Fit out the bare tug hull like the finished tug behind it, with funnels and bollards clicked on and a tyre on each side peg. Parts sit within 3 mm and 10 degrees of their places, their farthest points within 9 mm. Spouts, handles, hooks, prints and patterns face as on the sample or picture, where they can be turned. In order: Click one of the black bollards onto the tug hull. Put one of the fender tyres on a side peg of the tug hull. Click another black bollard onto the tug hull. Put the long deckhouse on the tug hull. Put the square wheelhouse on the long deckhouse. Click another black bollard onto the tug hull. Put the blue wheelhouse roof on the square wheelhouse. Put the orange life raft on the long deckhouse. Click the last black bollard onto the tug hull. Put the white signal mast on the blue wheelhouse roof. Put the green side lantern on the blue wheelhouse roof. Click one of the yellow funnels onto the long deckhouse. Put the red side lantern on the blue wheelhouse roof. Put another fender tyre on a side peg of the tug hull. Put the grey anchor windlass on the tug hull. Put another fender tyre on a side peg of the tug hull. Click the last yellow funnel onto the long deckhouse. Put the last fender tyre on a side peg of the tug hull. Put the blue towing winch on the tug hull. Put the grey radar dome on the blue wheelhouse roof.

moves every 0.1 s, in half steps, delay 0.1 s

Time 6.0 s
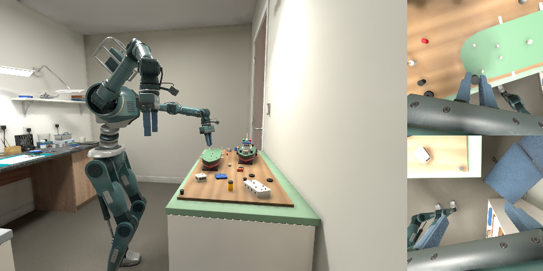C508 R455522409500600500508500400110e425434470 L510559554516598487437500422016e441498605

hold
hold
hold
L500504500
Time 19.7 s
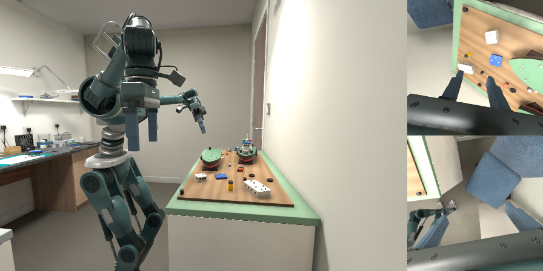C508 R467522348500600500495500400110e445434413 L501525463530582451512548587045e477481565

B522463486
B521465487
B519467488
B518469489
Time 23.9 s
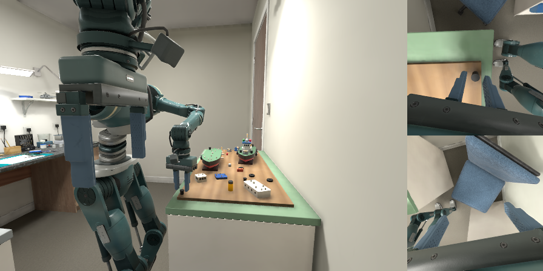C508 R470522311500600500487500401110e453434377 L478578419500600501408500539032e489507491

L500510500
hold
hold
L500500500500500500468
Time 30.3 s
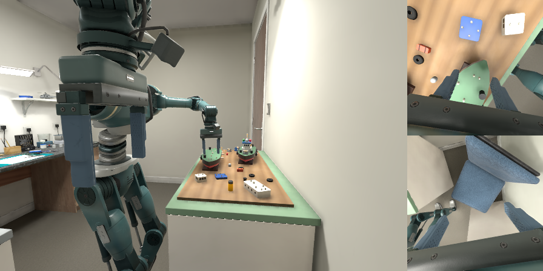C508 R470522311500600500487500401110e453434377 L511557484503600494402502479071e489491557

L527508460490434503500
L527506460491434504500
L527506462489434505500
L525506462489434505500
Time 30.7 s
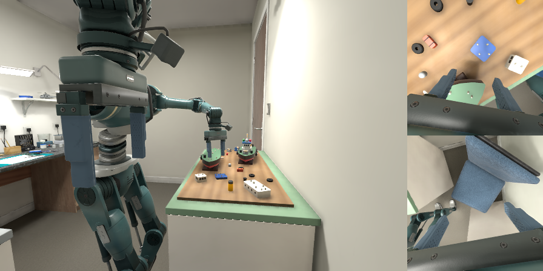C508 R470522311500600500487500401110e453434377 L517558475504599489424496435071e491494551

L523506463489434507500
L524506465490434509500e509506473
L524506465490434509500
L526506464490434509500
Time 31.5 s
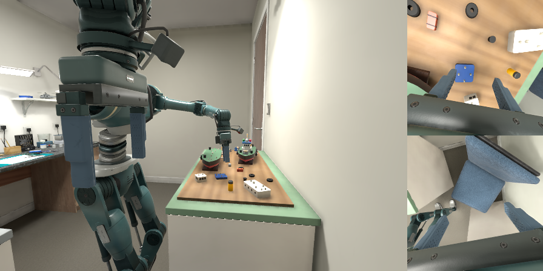C508 R470522311500600500487500401110e453434376 L528561460506597479512478403071e495499539

L525506462487434514500
L526504464488436516500
L527504462488436516500
L527506462488436516500
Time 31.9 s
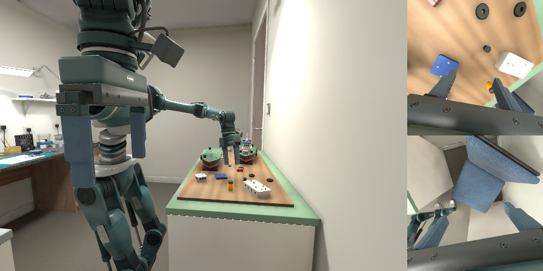C508 R470522311500600500487500401110e453434376 L533562452508596474557474422071e495503532

L527506460486436516500
L529506461486436518500
L530504459486436518500
L530506457487436520500
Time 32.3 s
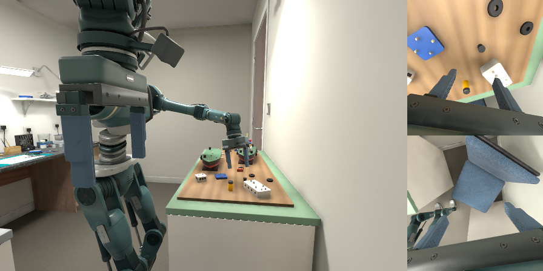C508 R470522311500600500487500401110e453434377 L539563443509594468589478459071e496505524

L531508454487438520500
L535508453487438520500
L537510451487440520500
L532518456488448518500
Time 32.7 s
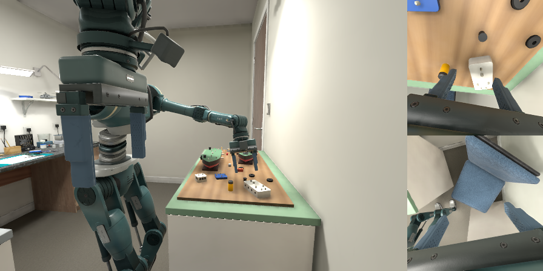C508 R470522311500600500487500401110e453434377 L546565434510593464599491505071e494507511

L526524466489460513500
L514518482494478508500
hold
hold
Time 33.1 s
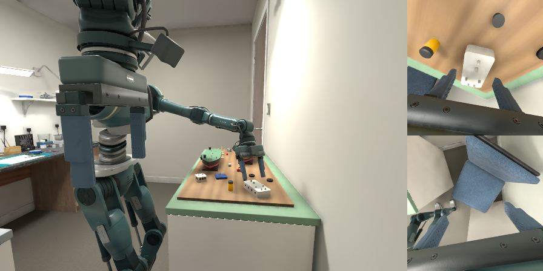C508 R470522311500600500487500401110e453434377 L550569428511591461596501529071e493509503

hold
hold
L502514501
L501526502
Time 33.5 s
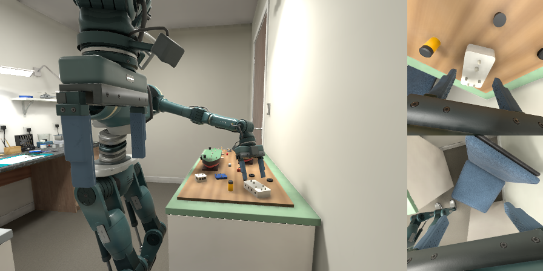C508 R470522311500600500487500401110e453434376 L550569428511591461596501529071e492509503

L499536502
L500534500
L500528500
L499518498500498500500
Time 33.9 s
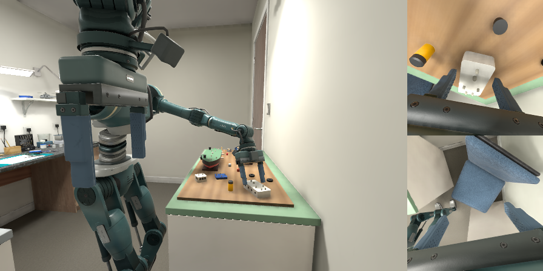C508 R470522311500600500487500401110e453434376 L550576428511591461596501529071e491512501

hold
L500502500
hold
L500500500500500500460
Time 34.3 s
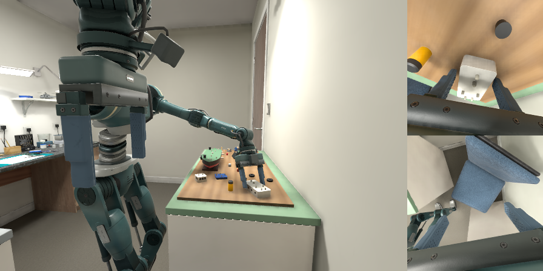C508 R470522311500600500487500401110e453434376 L550578428511591461595501530071e491513500

L500500500500500500460
L500500500500500500460
L500500500500500500460
L500500500500500500490
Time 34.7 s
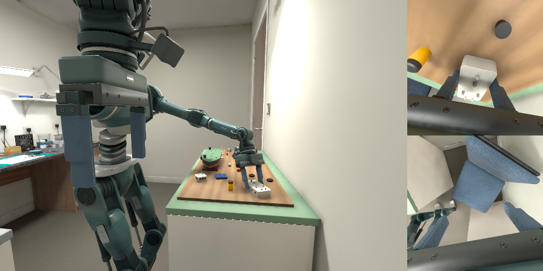C508 R470522311500600500487500401110e453434376 L550578428511591461595501530056e491513500

L500500500500500500490
L500500500500500500490
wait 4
L499480502
L497456505501502498500
L492436519505512495500
L484430533510526491500
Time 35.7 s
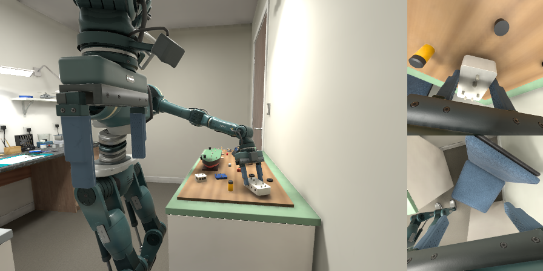C508 R470522311500600500487500401110e453434376 L550574428512591461596500529056e492511503

L479438545515540486500
L476452550518552483500
L475464552522558482500
L474470550523560484500e508464545
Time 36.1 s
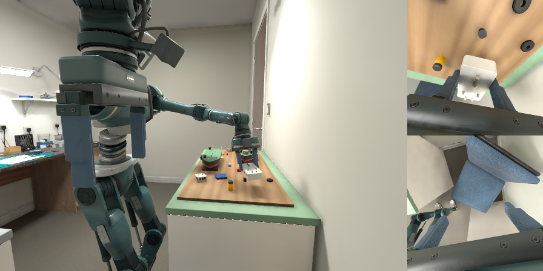C508 R470522311500600500487500401110e453434376 L545560438511594469599487497056e496503518

L476476550521560484500
L478480549521560486500
L475484548522560488500
L477486545522560490500
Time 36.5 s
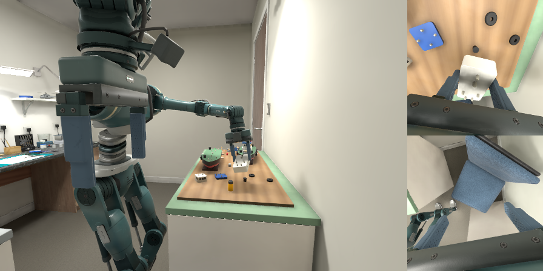C508 R470522311500600500487500401110e453435377 L541555448511597477588480458056e497498525

L479486545520560491500
L479488545521560492500
L477488545521560494500
L477490545520560497500
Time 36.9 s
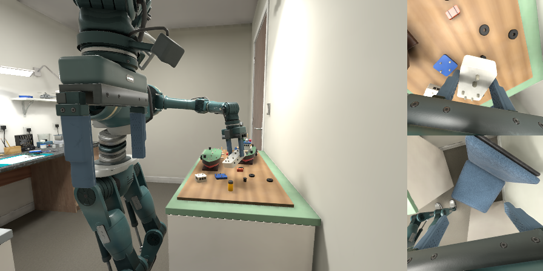C508 R470522311500600500487500401110e453434377 L535552458511599489555485418056e497493532

L479492545520560497500
L480492542520562499500
L478492543521562501500
L479492545519560503500
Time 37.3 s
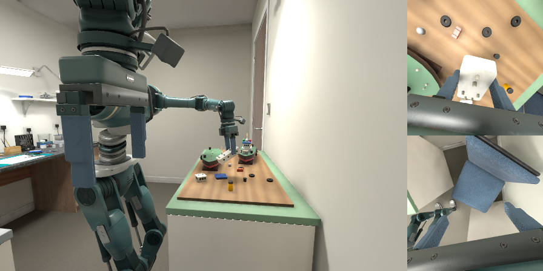C508 R470522311500600500487500401110e453434377 L531551468510600500513498401056e496490537

L479492545519560503500
L479494545520560505500
L481494544520562507500
L479494547519562509500
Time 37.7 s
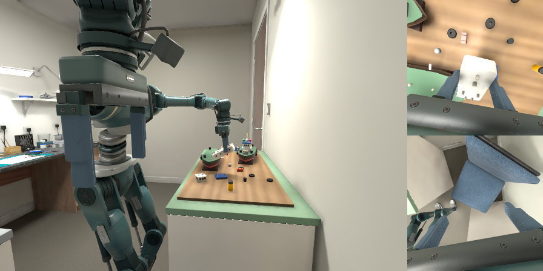C508 R470522311500600500487500401110e453434377 L526549477509599510469512406056e495487542

L479494547520560511500
L479494547520560511500
L477494547520560513500
L478496551519560516500
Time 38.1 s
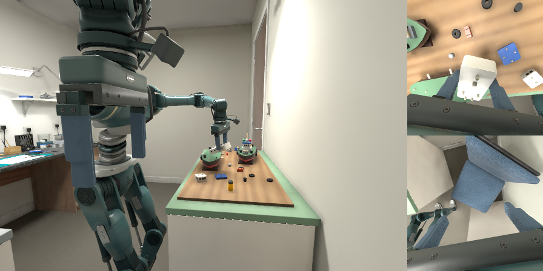C508 R470522311500600500487500401110e453434377 L522548487508598520431520431056e493485547

L478498551519558518500
L477500554519558518500
L473504555520560520500e488486526
L474508557518558522500
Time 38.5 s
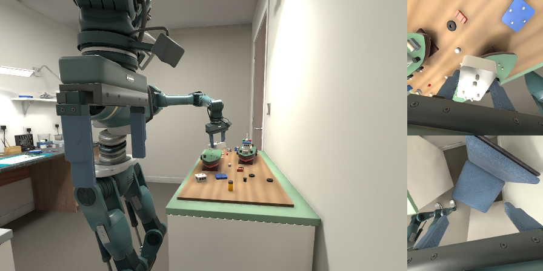C508 R470522311500600500487500401110e453434376 L517548498507595530406517469056e491483553

L472520559519558524500
L474534557516552523500
L482542540512536515500
L491544519506518509500
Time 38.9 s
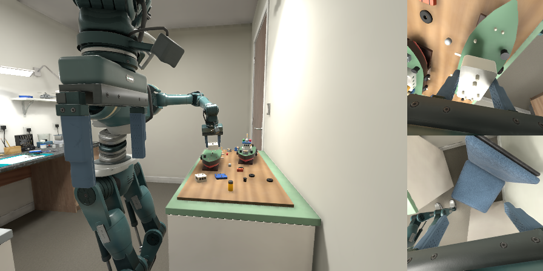C508 R470522311500600500487500401110e453434376 L512553510506592539400502509056e488484558

L497528505
L500510500
hold
hold
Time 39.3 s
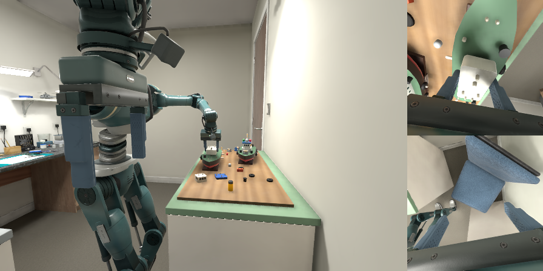C508 R470522311500600500487500401110e453434376 L511558512506591541401500514056e488486558

L499504498
L499508498499498498500
L499514498
L500516500
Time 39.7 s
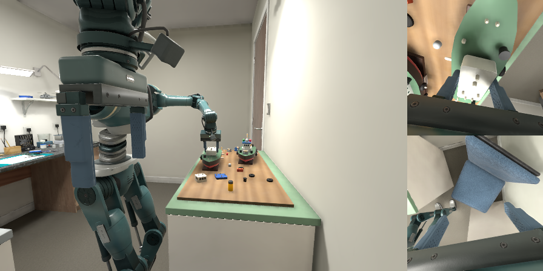C508 R470522311500600500487500401110e453434376 L511560511506591540401501513056e489487558

L500520500
L498524501
hold
L498516501
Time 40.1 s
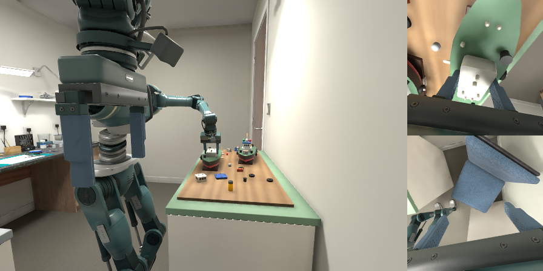C508 R470522311500600500487500401110e453434376 L511562511506591541401501513056e489488557

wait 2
L498508501
L500502500500500500510
L500500500500500500506
hold
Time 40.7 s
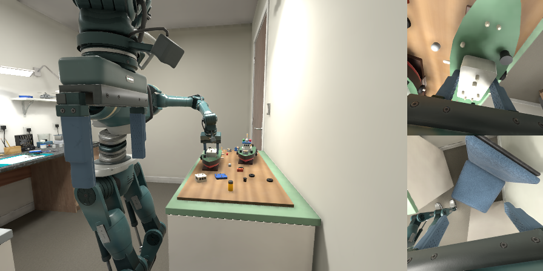C508 R470522311500600500487500401110e453434376 L511562511506591541401500513062e489488557

hold
L500496500500500500508
L500480500
L498464494499498498500
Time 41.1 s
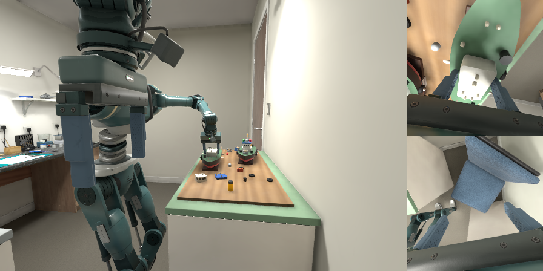C508 R470522311500600500487500401110e453434376 L511560511506591541401500513070e489487557

L494462470495494497500
L485472444491490498489
L478492419486484495500
L475510405480478495500e522508449
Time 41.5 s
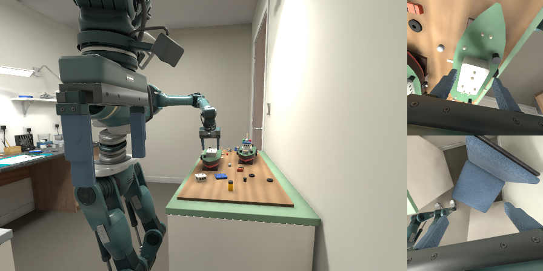C508 R470522311500600500487500401110e453434376 L508555501506593536400504506061e491486553

L474520403478474495500
L476520409478474495500
L476520411476474496500
L477518413477472498500
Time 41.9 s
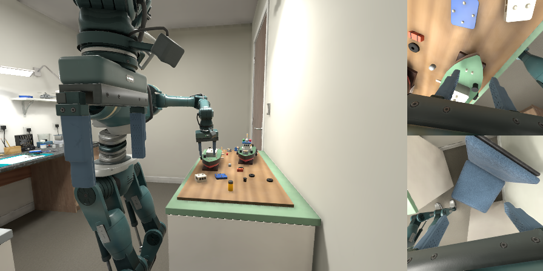C508 R470522311500600500487500401110e453434376 L503559481503598521401506486059e495490543

L476518411477472500500
L476520409479474499500
L476528411479476499500
L480534416482478501500
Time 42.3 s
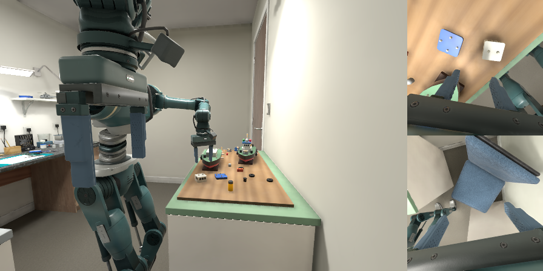C508 R470522311500600500487500401110e453434376 L498563462501600506406503466059e496496533

L485538442488486501500
L491538467494492500500
L497526488
hold
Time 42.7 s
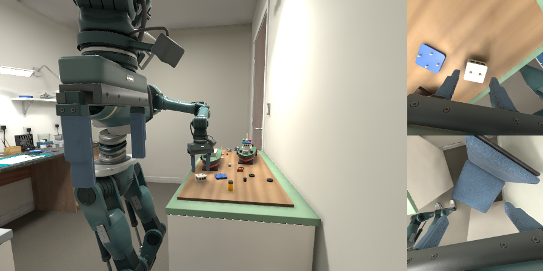C508 R470522311500600500487500401110e453434376 L496570454500600501409501459059e496501527

L500500500
hold
L500502500
L501512502
L501524502
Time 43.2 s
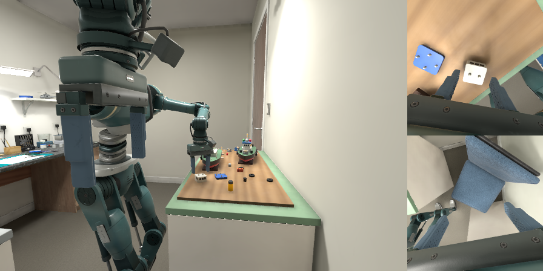C508 R470522311500600500487500401110e453434376 L496572454501600500409501459059e496502527

L501532502
L500532500
L500526500
L500518500
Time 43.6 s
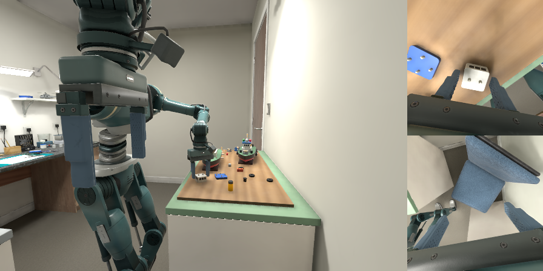C508 R470522311500600500487500401110e453434376 L496578454500600500409501459059e495505526

hold
hold
L500500500
L500500500498500501460
L500502500500500500460
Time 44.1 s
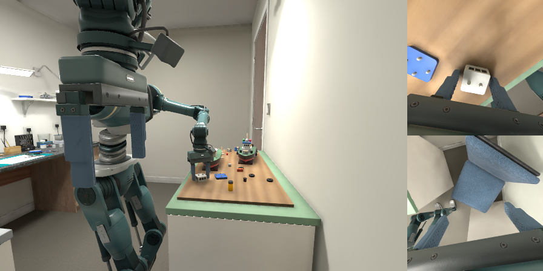C508 R470522311500600500487500401110e453434376 L496579454501600500409501459059e495506527

L500502500500500500460
L500500500500500500460
L500500500500500500490
L500500500500500500490
